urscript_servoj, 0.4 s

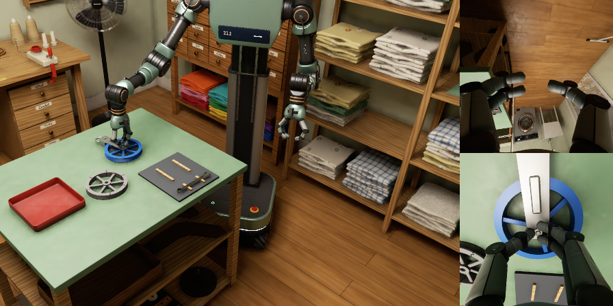R joints 23 25 67 23 -92 -167, 526 -437 52, 0 0 -100, -93 38 -1, 2, tips 0 -11 145, 12 8 147, -12 8 146. L joints -8 12 125 11 -94 -110, 442 272 137, 38 0 -93, 42 89 17, 32, tips 0 25 129, 12 -24 130, -12 -24 130. Torso joints 786. Base. Camera 1990 300 1087, -82 -15 -56, -20 98 4
servoj([0.4073, 0.4358, 1.1759, 0.3953, -1.6092, -2.9200]) # right
rq_move(251) # right
set_thumb([0.000, -0.011, 0.145]) # right
set_index([0.012, 0.008, 0.147]) # right
set_middle([-0.012, 0.008, 0.146]) # right
servoj([-0.1360, 0.2133, 2.1787, 0.1868, -1.6408, -1.9195]) # left
rq_move(190) # left
set_thumb([0.000, 0.025, 0.129]) # left
set_index([0.012, -0.024, 0.130]) # left
set_middle([-0.012, -0.024, 0.130]) # left
set_torso([0.786])
set_base([0.000, 0.000, 0.0000])

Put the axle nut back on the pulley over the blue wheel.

servoj([0.4154, 0.4373, 1.1616, 0.3945, -1.6090, -2.3796]) # right
rq_move(255) # right
set_thumb([0.000, -0.006, 0.143]) # right
set_index([0.012, 0.004, 0.145]) # right
set_middle([-0.012, 0.004, 0.145]) # right
servoj([-0.1351, 0.2124, 2.1781, 0.1862, -1.6414, -1.9202]) # left
set_thumb([0.000, 0.025, 0.130]) # left
set_base([0.000, 0.000, 0.0003])
